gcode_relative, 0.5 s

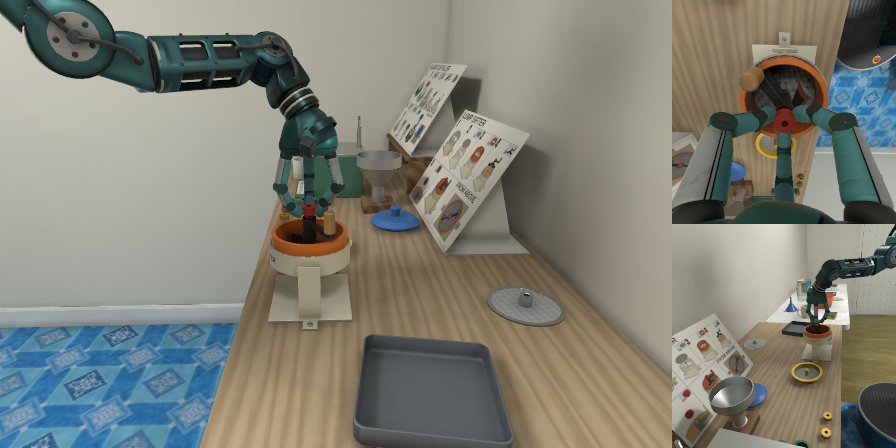R 525 201 174, -1 0 -100, -87 50 1, 21, tips 0 -19 151, 18 10 151, -15 8 150. Base. Camera 537 -489 412, 4 93 -36, 100 -5 0

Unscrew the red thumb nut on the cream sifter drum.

G91 G1 X-0.2 Y-0.3 Z0.6 A0.0 B-0.4 C35.8 S21.7
M100 (thumb) 0.0 -17.5 8.2
M100 (index) 21.1 12.1 12.0
M100 (middle) -17.6 10.5 10.1
